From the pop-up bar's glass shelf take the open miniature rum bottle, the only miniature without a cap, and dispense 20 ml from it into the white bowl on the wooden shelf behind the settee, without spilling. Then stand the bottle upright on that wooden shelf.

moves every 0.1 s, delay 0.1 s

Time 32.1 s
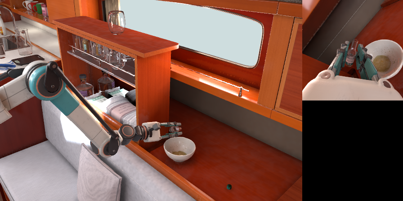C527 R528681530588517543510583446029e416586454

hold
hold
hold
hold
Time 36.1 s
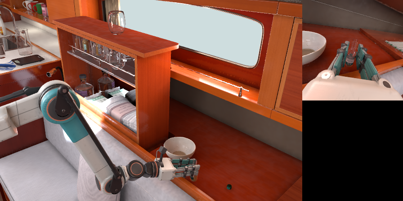C527 R543698483594517528528500404029e430597437

R499503500
R499498499
hold
hold
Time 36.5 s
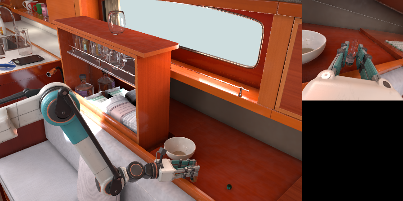C527 R543699483594517528528500404029e430597437

hold
hold
R499498500
R499498500500500500531
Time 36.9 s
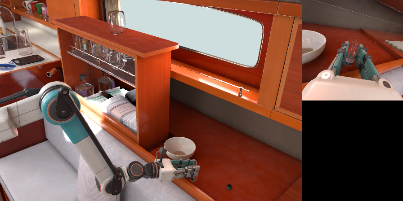C527 R543699483594517528528500404029e430597437

hold
hold
hold
hold
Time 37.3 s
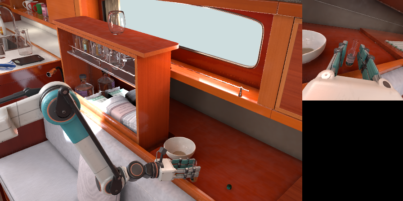C527 R543699483594517528528500404060e430597437

hold
hold
R495497498
R490496496
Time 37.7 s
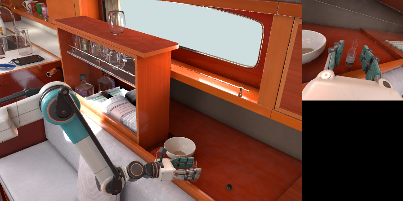C527 R543699483594517528528500404060e430597437

R483492494500500501503
R476487492499500502507
R472481491499500504500
R473475491498500506515
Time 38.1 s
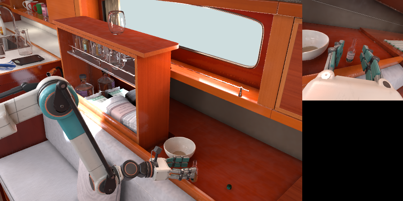C527 R534695481594520528529500404064e428587437

R476470492498500508500
R480468493497500509507
R485469495497500509500
R489472496498500508500
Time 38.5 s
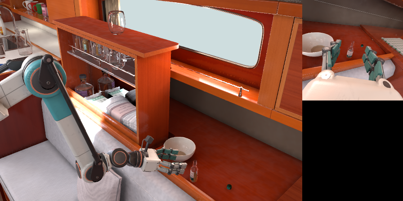C527 R524682478591533527529500404082e420567434

R494479498498500506500
R497487498499500504500
R499493499
R499496499500500500503
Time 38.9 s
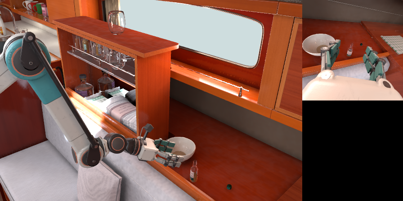C527 R522675477587541526529500404082e416558432

hold
hold
hold
hold
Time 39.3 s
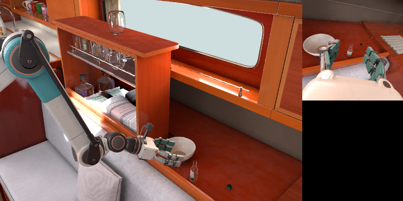C527 R522675477587541526529500404085e416558432

hold
hold
hold
hold
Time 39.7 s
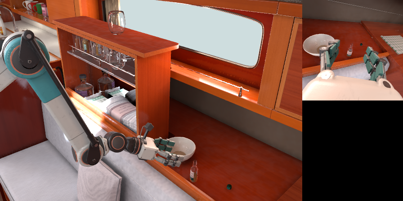C527 R522675477587541526529500404085e416558432

hold
hold
hold
hold
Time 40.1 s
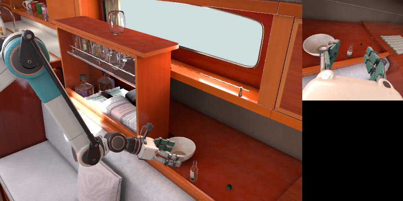C527 R522675477587541526529500404085e416558432

hold
hold
hold
hold
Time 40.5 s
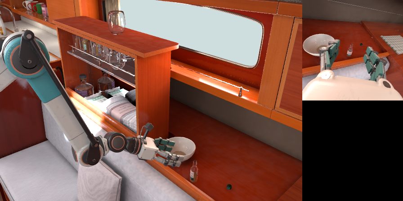C527 R522675477587541526529500404085e416558432

done
